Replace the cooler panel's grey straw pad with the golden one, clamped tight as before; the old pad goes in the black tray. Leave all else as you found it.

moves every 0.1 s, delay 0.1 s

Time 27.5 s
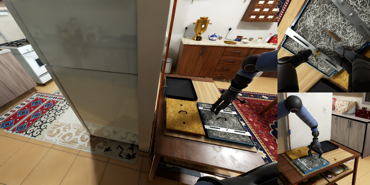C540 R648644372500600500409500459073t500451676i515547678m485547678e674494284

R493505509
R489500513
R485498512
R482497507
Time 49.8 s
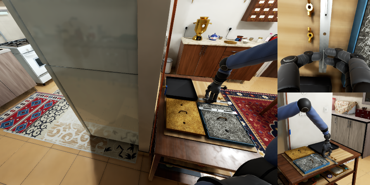C540 R654659413500600500479500402008t500483658i515514659m485513660e655501324

Ri500507501
hold
Ri500499500
Ri500498500
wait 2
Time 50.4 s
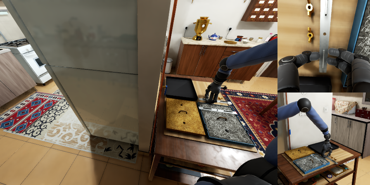C540 R654659413500600500479500402019t500479658i515521660m485519660e655501324

R499490499t500499501m500501500
R499481498
R497473496
R495469492t500501500i500499500m500499500
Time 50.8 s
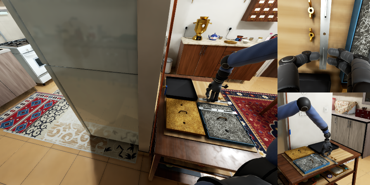C540 R654654412500600500479500402019t500478659i515520660m485520660e655499323

R491470483
R486476473
R480485460
R475493451e511490473
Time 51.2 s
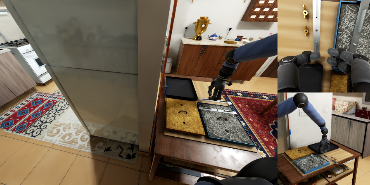C540 R649643404500600501479501402018t500479659i515519660m485519660e657491314

R474497450e510492475
R477498456e510496479
R483500468
R490501480
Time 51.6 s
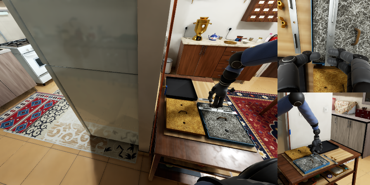C540 R639642384500600501479501402017t500479659i515519660m485519660e663486301

R495500491
hold
hold
R500504499
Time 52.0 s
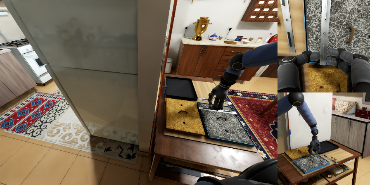C540 R637643381500600500479500402017t500479659i515519660m485519660e663486298

R499510499
R499514499
R499515500
R499513499
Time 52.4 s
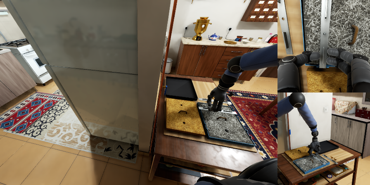C540 R637648381500600500479500402017t500479659i515519660m485519660e664489301

R499510498
R499504499
hold
hold
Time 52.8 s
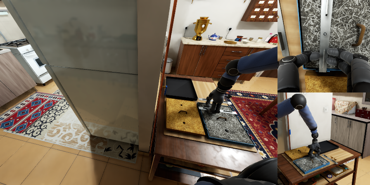C540 R637652381500600500479500402017t500479659i515519660m485519660e665492303

Rt500504500i500496500m500496500
Rt500505500i500495500m500495500
Ri500495500m500495500
Rt500504500i500495500m500495500
Rt500504500i500495500m500495500
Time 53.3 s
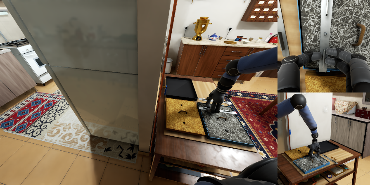C540 R637652381500600500479500402008t500484659i515515660m485515660e665492302

Ri500495500m500495500
Rt500504499i500495500m500495500
Rt500500499i500499500m500499500
Rt500505496i500496497m500496497
Rt500510493i500492495m500492495
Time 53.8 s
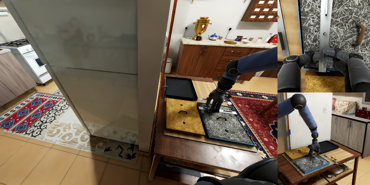C540 R637652381500600500479500402001t500486659i515510661m485510661e665492302

Rt500514491i500489493m500489493
hold
Rt500513492i500489494m500489494
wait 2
R500493499
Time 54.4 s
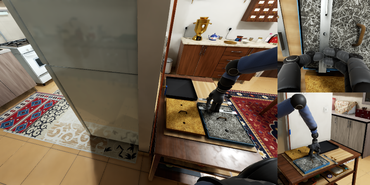C540 R637652381500600500479500402000t500489658i515509659m485509659e665492303

R500488499
R499485499
R499484500
R502487507
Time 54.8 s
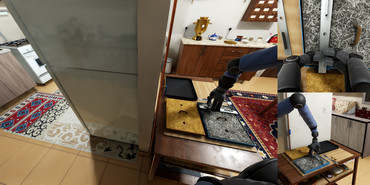C540 R637649381500600500479500402000t500489658i515509659m485509659e665490301

R507492517
R513496531
R518498543
R520498551
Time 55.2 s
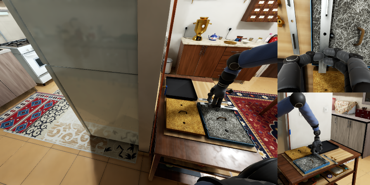C540 R641645389500600500479500402000t500489658i515509659m485509659e662489305

R522498555
R523497556501500499500
R523499554
R520505547
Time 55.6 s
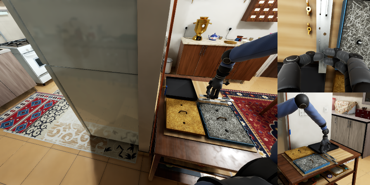C540 R650645413499600499479499402000t500489658i515509659m485509659e654493321

R516514537
R509522522
R504526509
R501520501
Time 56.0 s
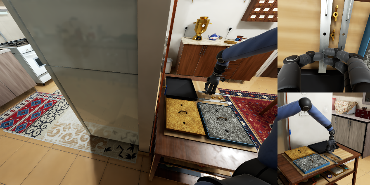C540 R657652429500600499479499402000t500489658i515509659m485509659e646502335

R500511499t500509495i500491495m500492496
Rt500503499i500497499m500497499
Rt500499500i500501500m500501500
R499498499t500498500i500502500m500502500
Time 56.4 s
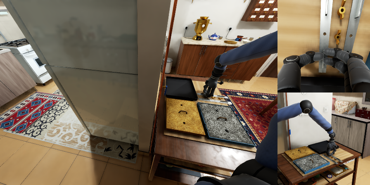C540 R658659430500600500479500402000t500488658i515509660m485509660e646506337

Rt500497499i500503499m500503499
Rt500496499i500504499m500504499
Rt500492500i500508500m500508500
Rt500494501
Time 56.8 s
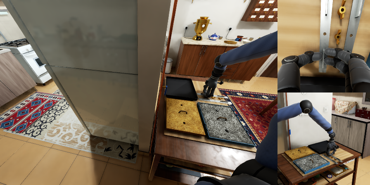C540 R658659430500600500479500402005t500485658i515512659m485513659e647506337

hold
hold
hold
hold
hold
